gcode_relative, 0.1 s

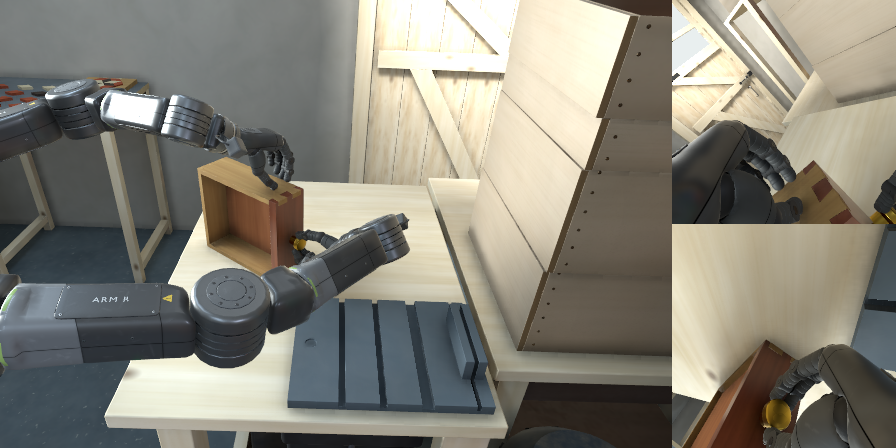R 594 -185 99, -16 99 0, -4 -1 -100, 22, tips 15 26 124, 24 64 126, 6 63 125, -10 43 56, -22 42 51. L 594 -118 220, 34 -1 -94, -94 2 -34, 14, tips 15 -32 124, 21 -62 125, 4 -61 125, -13 -62 122, -28 -64 109. Base. Camera 96 -798 642, 59 61 -53, 73 -68 4

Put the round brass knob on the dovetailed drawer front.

T1 G91 G1 X0.5 Y-0.6 Z0.1 A1.3 B-7.8 C-0.1 S24.1
T1 M100 (index) 0.1 1.5 0.2
T1 M100 (middle) 0.0 1.4 0.2
T2 G91 G1 X0.1 Y0.5 Z0.0 A0.0 B0.0 C0.0 S23.0
